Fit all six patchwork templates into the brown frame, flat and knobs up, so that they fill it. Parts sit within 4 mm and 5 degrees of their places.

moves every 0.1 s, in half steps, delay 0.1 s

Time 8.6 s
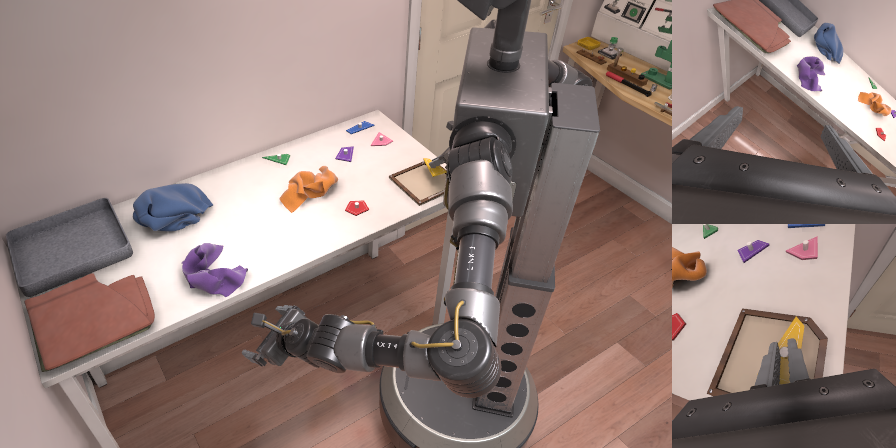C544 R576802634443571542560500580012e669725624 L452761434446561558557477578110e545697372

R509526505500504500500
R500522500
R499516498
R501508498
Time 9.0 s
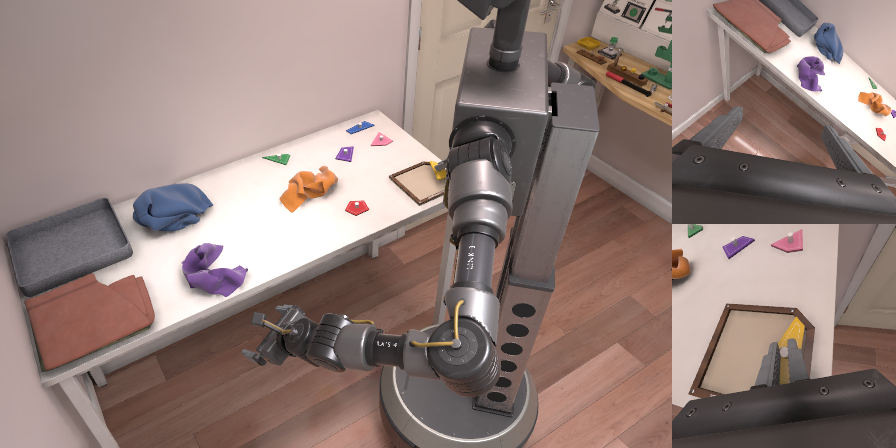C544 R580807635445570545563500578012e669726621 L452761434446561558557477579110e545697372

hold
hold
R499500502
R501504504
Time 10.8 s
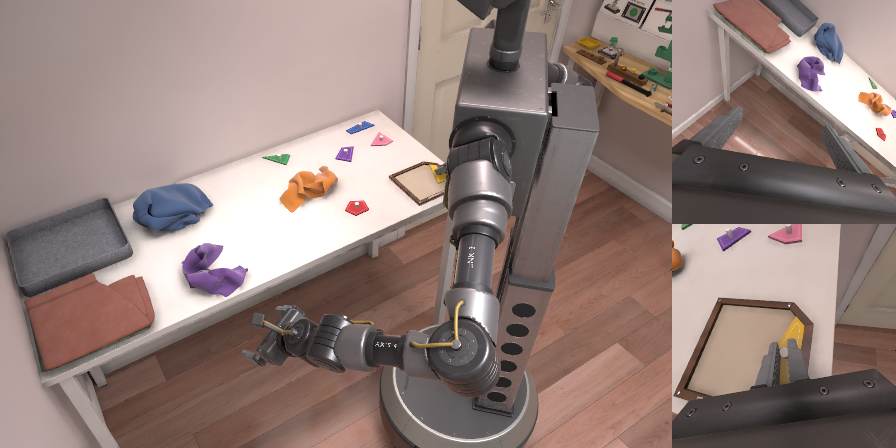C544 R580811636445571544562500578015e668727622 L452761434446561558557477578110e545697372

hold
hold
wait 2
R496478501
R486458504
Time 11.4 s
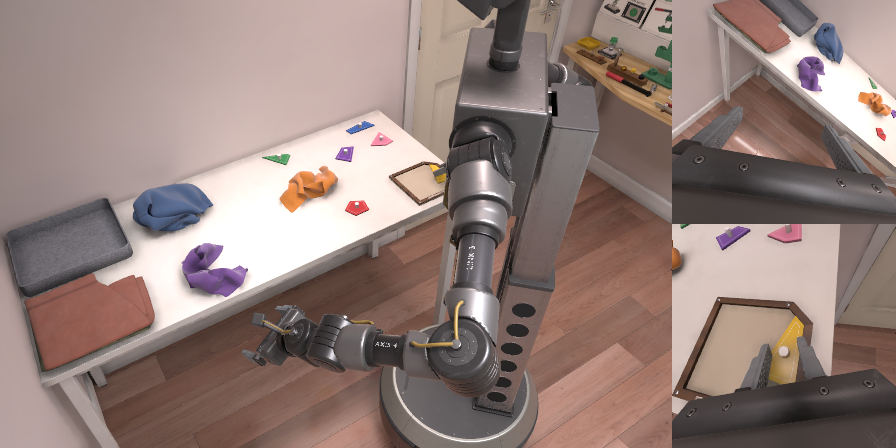C544 R580811637445571544562500578036e668727622 L452761434446561558557477578110e545697372

R456456510
R420466517500498500500
R396474523502496501500
R392480523502496501500
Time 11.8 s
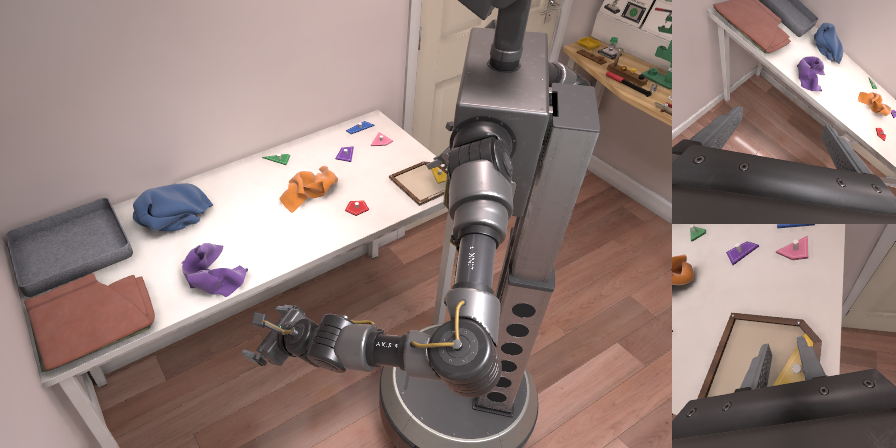C544 R572804638445571544562500579036e665728625 L452761434446561558557477578110e545697372

R389486525499496502500
R392490523
R390490523500496500500
R390492523502496501500
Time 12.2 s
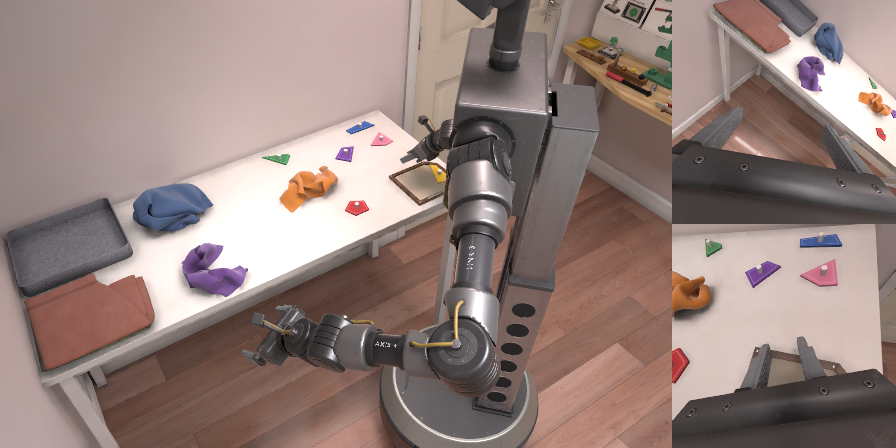C544 R549801643443570543560500580036e651739630 L452761434446561558557477579110e545697372

R390494523501496502500
R390494523499496502500
R392494523500496500500
R392496523500496500500
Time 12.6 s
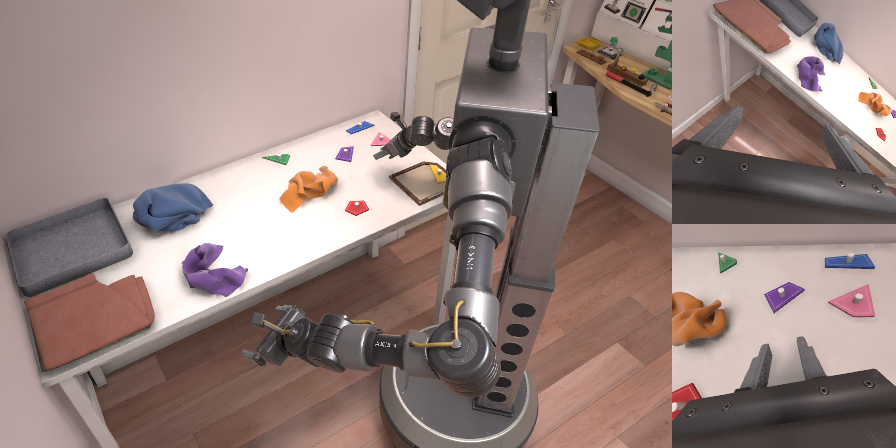C544 R526799648441569542558500582036e633747636 L452761434446561558557477579110e545697372

R392498522499496502500
R390498523499494502500
R390498521e405520498
R390498521499496502500e403520491
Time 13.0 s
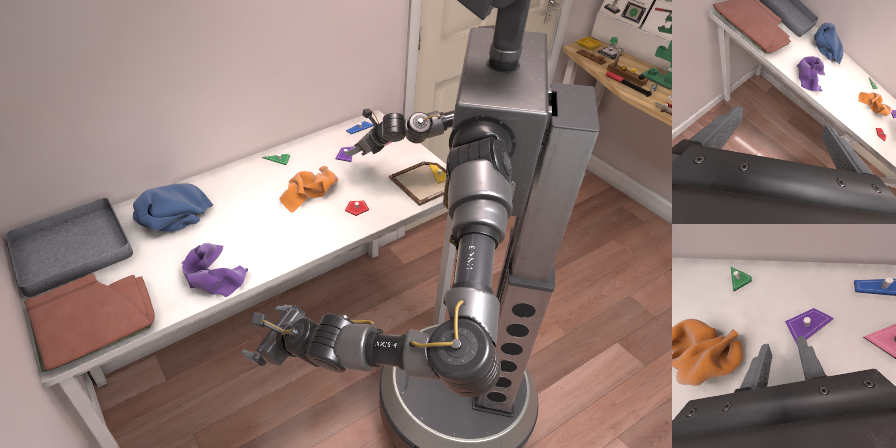C544 R504799653440569540556500583036e613752639 L452761434446561558557477579110e545697372

R390500521499494502500e401514491
R392502523e399506490
R392502523500494500500e397498490
R390504521501494502500e395492489
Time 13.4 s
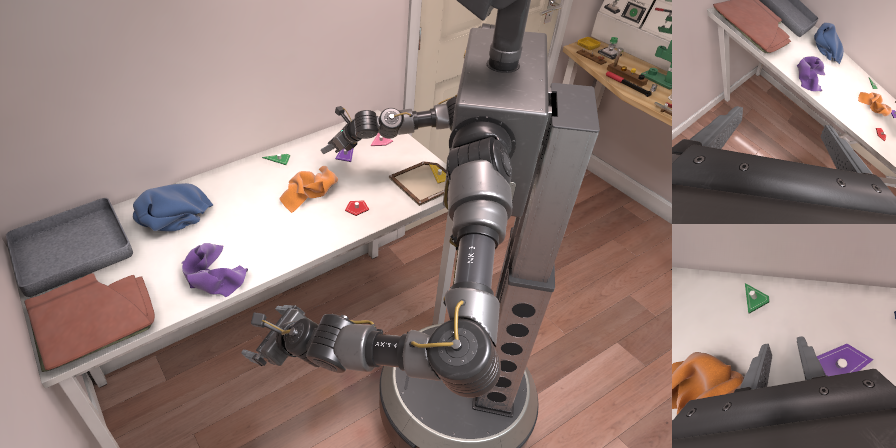C544 R481799657438568539553500585036e593755637 L452761434446561558557477579110e545697372

R390504521501494502500e391486488
R392506522e390478486
R398508521499496502500e392472484
R407512520501494502500e399466482
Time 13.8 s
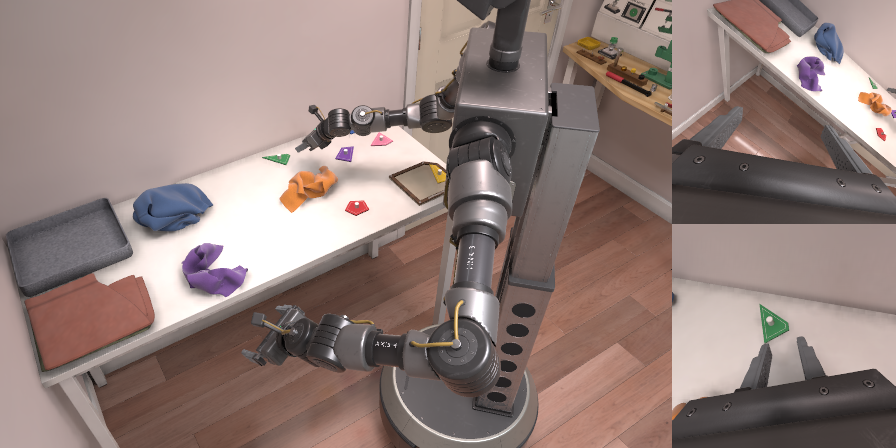C544 R458800662436568537550500587036e570752634 L452761434446561558557477579110e545697372

R427516515
R449518511
R476512506
R493504502
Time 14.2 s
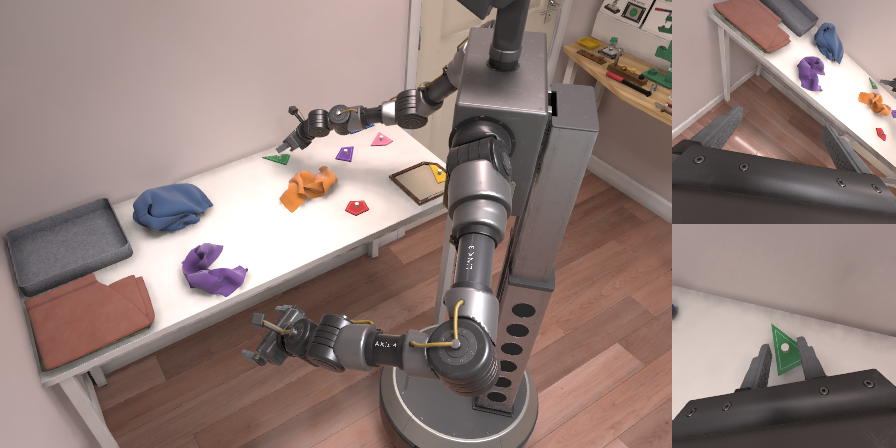C544 R442803665435567535548500588036e552745631 L452761434446561558557477579110e545697372

hold
hold
hold
R491522502500498500500
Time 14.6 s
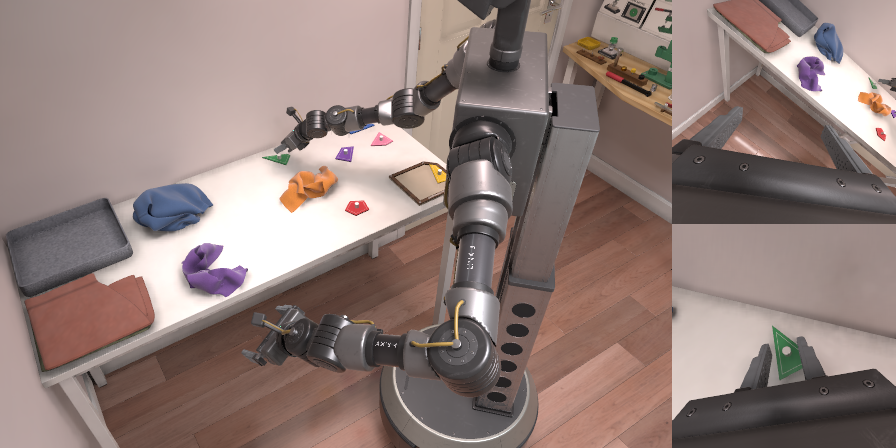C544 R441803665435567536548500588036e550745630 L452761434446561558557477578110e545697372

R486540506
R486542506
R493530504
R498520499
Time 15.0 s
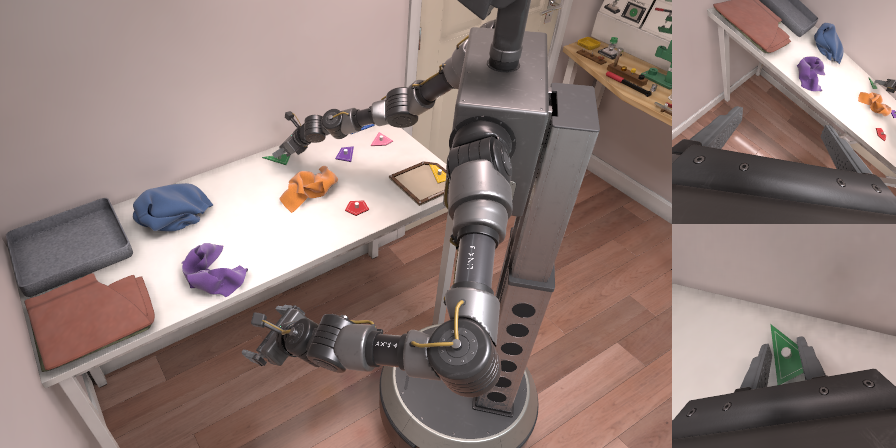C544 R439809666434567535547500588036e544742628 L452761434446561558557477579110e545697372

R502510501
R500502500
hold
hold
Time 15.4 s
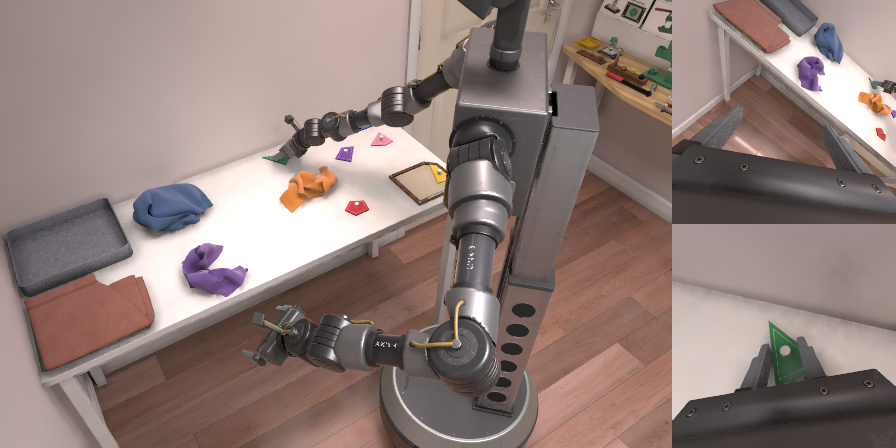C544 R439812666434567535547500588036e541740626 L452761434446561558557477578110e545697372

R500500500500500500464
hold
hold
hold
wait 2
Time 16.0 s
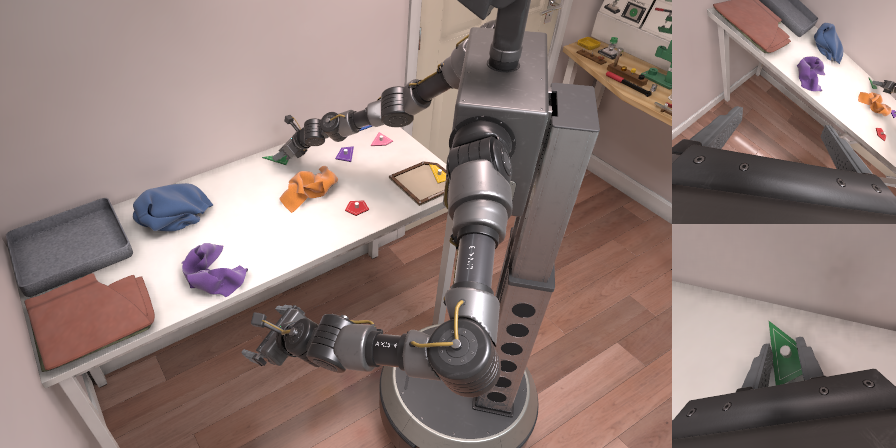C544 R439812666434567535547500588026e541740626 L452761434446561558557477578110e545697372

hold
hold
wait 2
R504482501
R516462502500502500500
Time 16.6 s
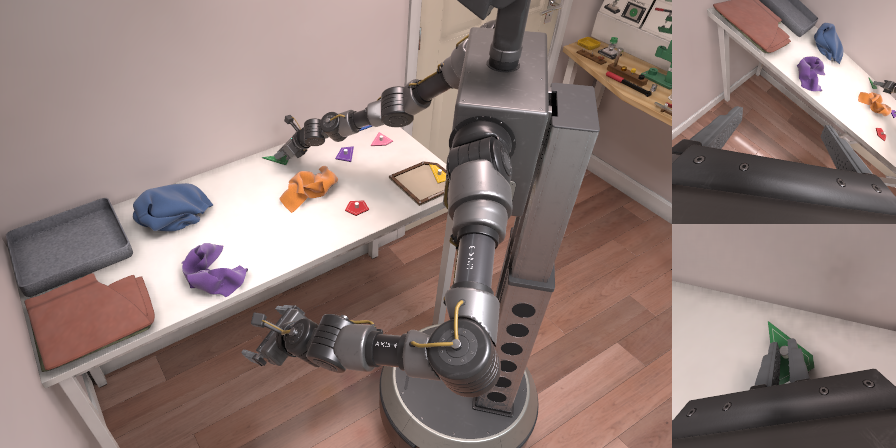C544 R439812666434567535547500588013e541740626 L452761434446561558557477578110e545697372

R548454501500506500500
R582460496499510502500e615554528
R602470491501510502500e626552523
R609476489501510502500e624540518
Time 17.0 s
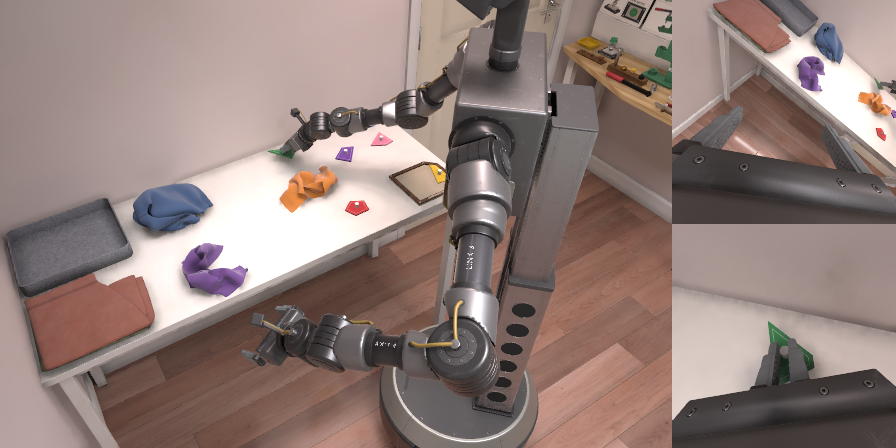C544 R448804666436567538550500586013e557748632 L452761434446561558557477578110e545697372

R608484485501508502500e618528517
R607488480501506502500e614520516
R608492477e612512515
R609492475e609504512
